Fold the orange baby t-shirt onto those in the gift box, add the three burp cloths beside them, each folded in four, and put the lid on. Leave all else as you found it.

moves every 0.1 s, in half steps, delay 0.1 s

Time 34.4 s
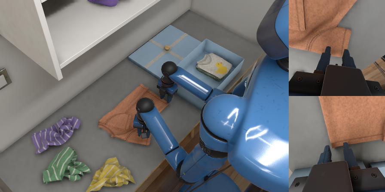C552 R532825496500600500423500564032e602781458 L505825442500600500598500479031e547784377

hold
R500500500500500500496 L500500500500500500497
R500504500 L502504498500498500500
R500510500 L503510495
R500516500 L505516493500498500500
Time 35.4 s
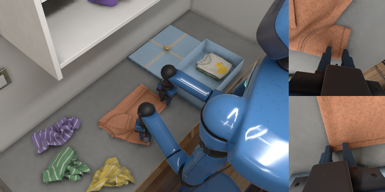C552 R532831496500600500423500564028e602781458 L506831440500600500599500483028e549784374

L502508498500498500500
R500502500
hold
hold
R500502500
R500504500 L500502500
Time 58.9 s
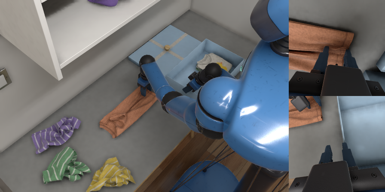C552 R557803497464589530564500577028e646782453 L507833514500600500564500577039e533757440

L500504500500500500490
L500504498500500500490
L500506498500500500490
L500506498498500498490
L502504498498500498490
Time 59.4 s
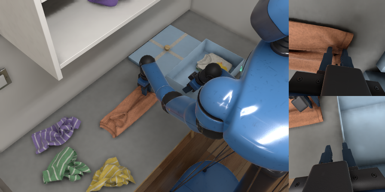C552 R557803497464589530564500577028e646782453 L507833514500600501564500577021e533757440

L502506498500500500490
L500506498500500500490
L502506498500500500494
L502506500500500500494
hold
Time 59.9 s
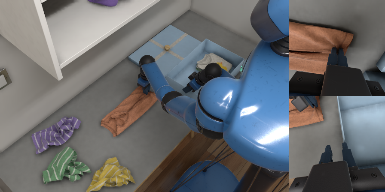C552 R557803496464589530564500577028e646782453 L507833514500600501564500577005e533757440

hold
L502506498
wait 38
L500496500500500498500
L502490500501500496500
L500484498503500495500
L497476496503500495500
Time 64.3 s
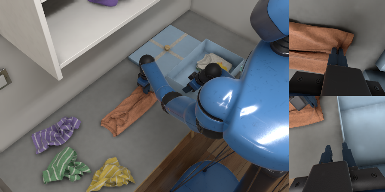C552 R557803497464589530564500577028e646782453 L507832514501600501564499577004e533757440

L497470494505500495500
L497468494505500493500
L495468493505500493500
L494468491507500495500
L492470489507500495500
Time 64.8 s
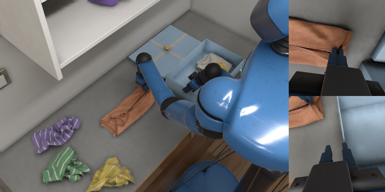C552 R557803497464589530564500577028e646782453 L506823512507600506564491576004e532762434

L490470488505500495500
L490472488505500495500
L492476487
L492482489504500497500
L493488493504500497500
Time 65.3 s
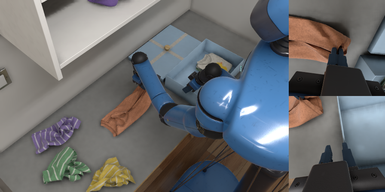C552 R557803497464589530564500577028e646782453 L503816509510599511563485576004e531765430

L497494494
hold
hold
hold
hold
L503504504498500500500
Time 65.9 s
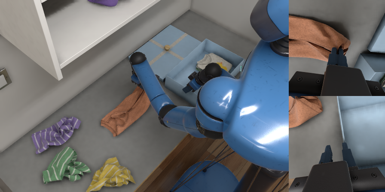C552 R557803497464589530564500577028e646782453 L503815508511599513563483576004e531765429

L505508507496500503500
L506514509497500505500
L508518511495500505500
L510520510495500505500
L510524510495500507500
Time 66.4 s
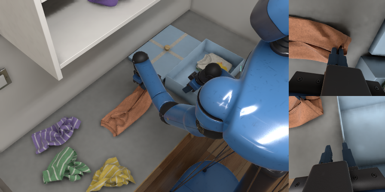C552 R557803497464589530564500577028e646782453 L505819511508599508564489576004e532763433

L508526511493500507500
L508524511493500505500
L508526511495500505500
L508526509495500505500
L505524507497500505500
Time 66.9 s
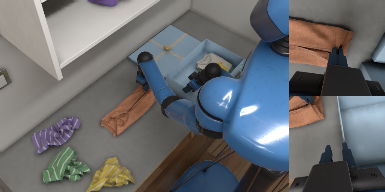C552 R557803497464589530564500577028e646782453 L507827513502600502564497577004e533759438

L505522507496500503500
L505518505496500503500
L505512503
L502506502
hold
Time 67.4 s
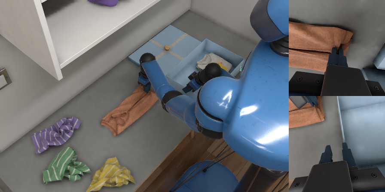C552 R557803497464589530564500577028e646782453 L508831515500600500564500577004e534756441

hold
L502498502500500502540
L505498505498500502540
L507496507498500500540
L505494505498500502538
L505494503498500502500
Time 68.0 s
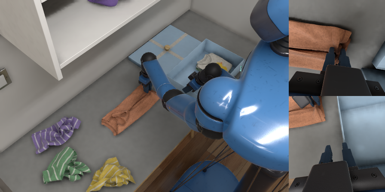C552 R557803497464589530564500577028e646782453 L509831516500600499564501577022e534755442

L505492503498500502500
L503490504496500503500
L503490504496500503500
L502490502494500503500
L502490500494500503500
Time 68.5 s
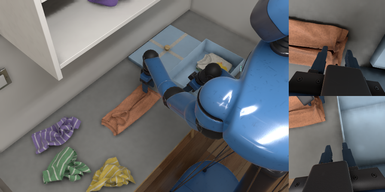C552 R557803497464589530564500577028e646782453 L510828517497600496564505577046e535753444

L500492500
L500496500500500502500
hold
hold
L497506496
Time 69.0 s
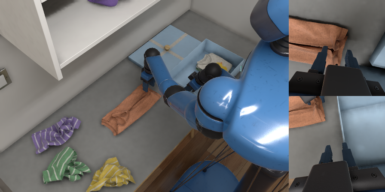C552 R557803497464589530564500577028e646782453 L510827517495600495564507576046e535753445

L495512495500500498500
L493516493
L491514494502500498500
L493514493
L495512495502500500500
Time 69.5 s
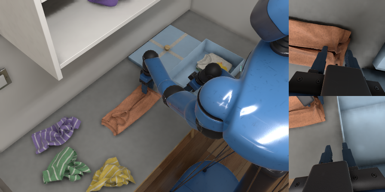C552 R557803497464589530564500577028e646782453 L508831515497600495564506576046e534753444

L497506496
hold
hold
L500502500
L500504500
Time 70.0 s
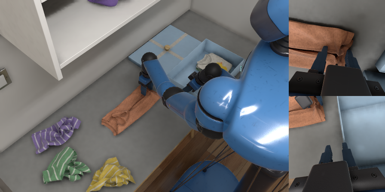C552 R557803497464589530564500577028e646782453 L508832515497600496564505576046e534754443

L500504500
L500504500
L500506500
L500508498
L500508498
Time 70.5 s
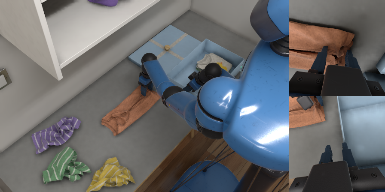C552 R557803497464589530564500577028e646782453 L508833515497600496564505576045e534753444

hold
L500508498
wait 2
L500508498498500500490
L500508498498500500490
L500510498498500500490
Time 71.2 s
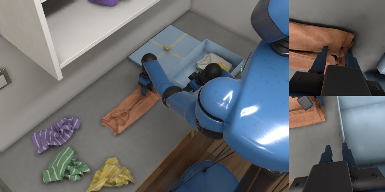C552 R557803496464589530564500577028e646782453 L508833515497600496564505576045e534752444

hold
L500508498498500500490
L499508494498500500490
L499508494498500500490
L497510494498498498490
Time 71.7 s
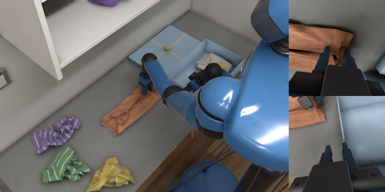C552 R557803497464589530564500577028e646782453 L508833515497600496565505576036e534753444

L499510496498498498490
L499510496498500500490
L499510496498500500490
hold
hold
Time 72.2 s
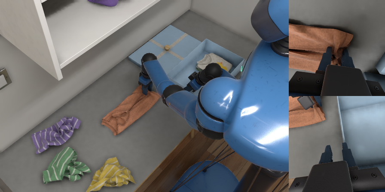C552 R557803496464588530564500577028e646782453 L508833515497600496564505577022e533752445

L499508494500500500491
L499508494500500500491
L501510496498500500495
L501510496498500498495
hold
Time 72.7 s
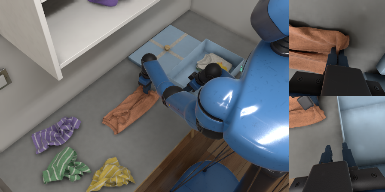C552 R557803496464589530564500577028e646782453 L507833515496600496564505577006e534752444

hold
hold
hold
hold
L501508496
hold
L501510496
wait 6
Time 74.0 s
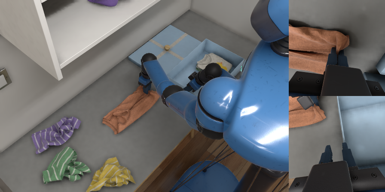C552 R557803497464589530564500577028e646782453 L507833515497600496564505577006e533752445

hold
hold
hold
hold
hold
hold
L501508496
hold
L501510496
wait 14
L500496498502500498500
L499492496
L499482494505500495490
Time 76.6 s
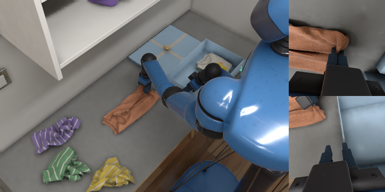C552 R557803497464589530564500577028e646782453 L507833515498600497564504577006e534753444

L499472492507500493500
L497466492509500492500
L497464492509500492500
L494464489509500492500
L490466488509500492500
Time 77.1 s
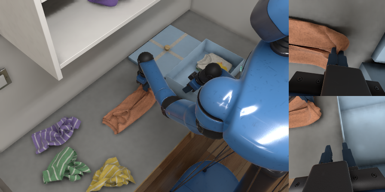C552 R557803497464589530564500577028e646782453 L506823512505600505564493576005e533761435

L489470486509500492500
L489474486509500492500
L492478487507500493500
L494484489505500495500
L495492495
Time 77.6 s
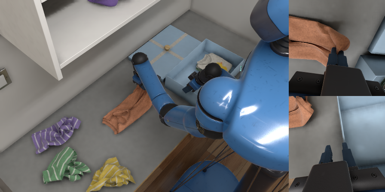C552 R557803497464589530564500577028e646782453 L504817509511599512563484576005e532765430

hold
hold
hold
L497492494502500498500
L492484491505500495500
L487480486507500495500
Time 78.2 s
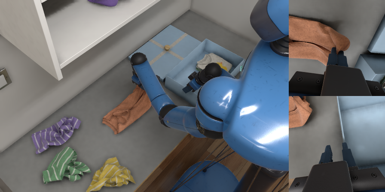C552 R557803497464589530564500577028e646782453 L503815508512598514563482575005e531766428

L484478481507500495500
L482474479509500492500
L477474476509500492500
L477480474509500492500
L477484474511500492500
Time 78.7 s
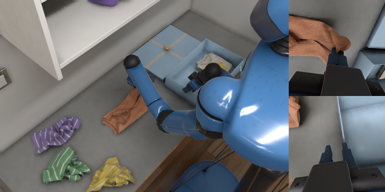C552 R557803497464589530564500577028e646782453 L498809503517596521562473574005e528768424

L475486472510500490500
L474488470510500490500
L474488470511500492500
L474490470509500492500
L474494468508500490500
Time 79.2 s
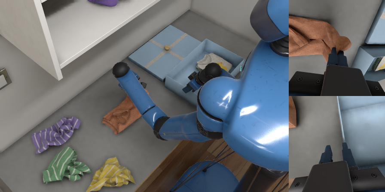C552 R557803497464589530564500577028e646782453 L492806495525592530559461570005e525771417

L474496468510500490500
L474500470511500492500
L472504471509500492500
L474510470509500492500
L474514470509500492500
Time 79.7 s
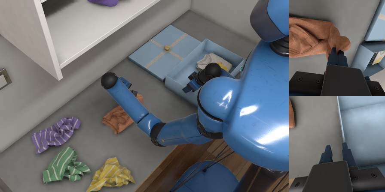C552 R557803497464589530564500577028e646782453 L483805486533586539555449566005e521772410

L474518470509500492500
L477518472509500492500
L477520472509498494500
L477520474509498494500
L477522476507500493500
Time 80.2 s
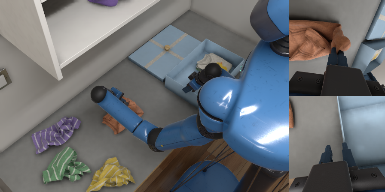C552 R557803497464589530564500577028e646782453 L477811478538580546551440562005e518773404

L479524475507500493500
L479526475509500494500
L480528477509500494500
L482530479507500495500
L484530479505500495500
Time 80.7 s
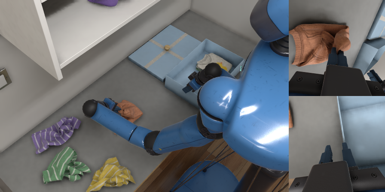C552 R557803497464589530564500577028e646782453 L471818472543574552547432556005e514772401

L484528481505500495500
L487526486506500497500
L490522488504500497500
L494518491502500498500
hold
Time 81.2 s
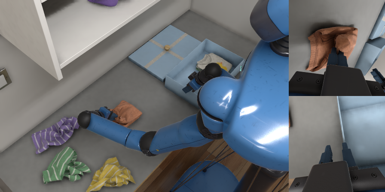C552 R557803497464589530564500577028e646782453 L468825468546570555545428553005e511770400

L498502498
hold
hold
hold
L497500496
L495502493
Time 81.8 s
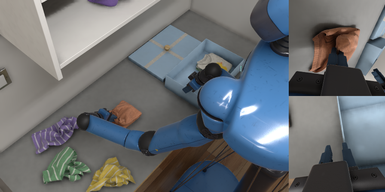C552 R557803497464589530564500577028e646782453 L467826467546569555544428553005e510770400

L492502491
L492500491
L495500495
hold
hold
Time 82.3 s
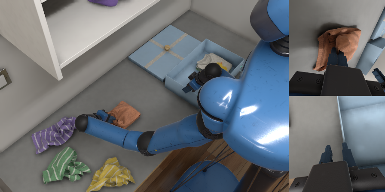C552 R557803497464589530564500577028e646782453 L465827465546569555544428553005e509769400

hold
L499498496500500500525
L497496492498500502500
L495494493
L495494493498500502500
L493494493
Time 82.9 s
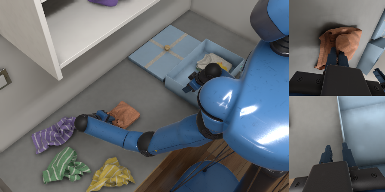C552 R557803497464589530564500577028e646782453 L464826464545571554546429554022e509770399

L495496493498502502500
hold
hold
hold
L492494491496498501500
L487488484492498503500
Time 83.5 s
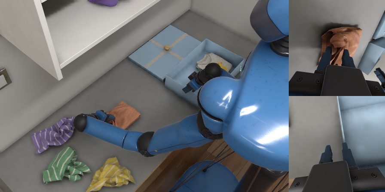C552 R557803497464589530564500577028e646782453 L464825463545572553547430554030e509769399

L482484477489500508500
L481480473488500510500
L481476473484500513500
L483474475482500513500
L487474476484498515500
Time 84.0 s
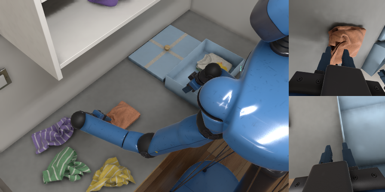C552 R557803497464589530564500577028e646782453 L459820456538580546551441562030e510770398

L491474475485498519500
L497474474486498521500
L502474475486496523500
L504476477488496523500
L507478480490496522500
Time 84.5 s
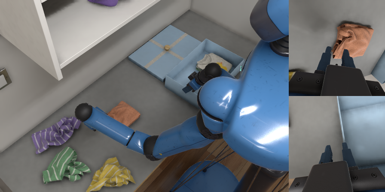C552 R557803497464589530564500577028e646782453 L457813449521592534559460571030e516774397

L507482484493496518500
L506488489494498513500
L503494493
L500498498498500502500
hold
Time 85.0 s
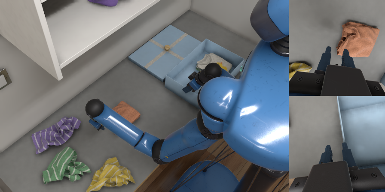C552 R557803497464589530564500577028e646782453 L458809446506596528562474574030e522777395

hold
R486500499500500500514
R471500497498500498500
R456502494495500495500
R444504494493500493500
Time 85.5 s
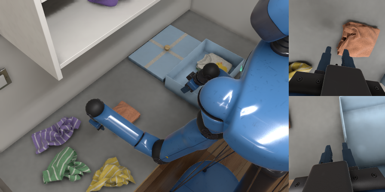C552 R552803496465589529564500577037e640784456 L458809446506596528562475574030e522777395

R434506494491500494500
R429510491489500494500
R429512491489500494500
R431512490491498494500
R431514488490498492500
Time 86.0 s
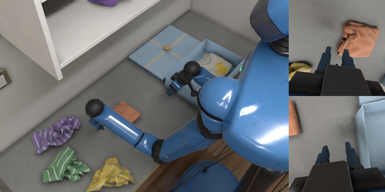C552 R534806494471594521564503576042e618785463 L458809446506596528562475574030e522777395

R431516488488500492500
R433516490489500494500
R433518490489498494500
R435518488488498492500
R435520488488500492500
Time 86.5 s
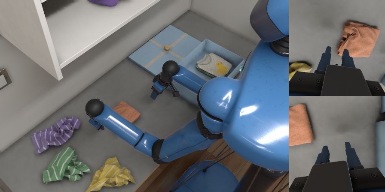C552 R515811491479597510564506577042e598781467 L458809446506596528562475574030e522777395

R437524487489500494500
R436526485487498494500
R438530485487498494500
R439534487487498494500
R445534488489498494500
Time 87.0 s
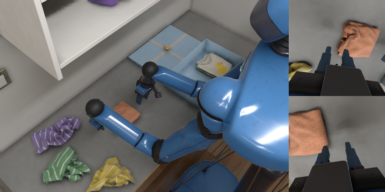C552 R497818487486599499564510576042e581773471 L458809446506596528562475574030e522777395

R451530489489498494500
R461526489491500496500
R472518493493500497500
R487510496
hold
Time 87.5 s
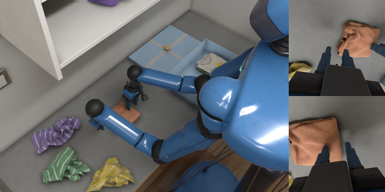C552 R486826484491599490564513576042e569765473 L458809446506596528562474574030e522777395

R502500500
hold
R500500500
R500508500
R498514500
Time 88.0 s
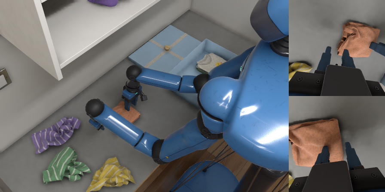C552 R486826484491599490564514576042e570766473 L458809446506596528562474574030e522777395

R498516500
R498516500498500500500
R500516500
R500514500
R500510498
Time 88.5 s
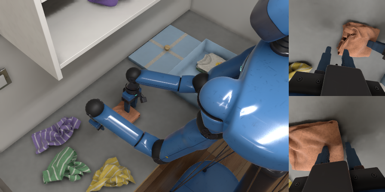C552 R486831484491599489564514576042e569765473 L458809446506596528562474574030e522777395

hold
hold
hold
R500502500
R500504500
R500504500
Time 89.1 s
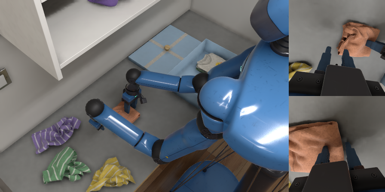C552 R486832484491599489564514576042e569765473 L458809446506596528562474574030e522777395

R500504500
R500504500
R500506500
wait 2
R500504500500500500460
R500504500500500500460
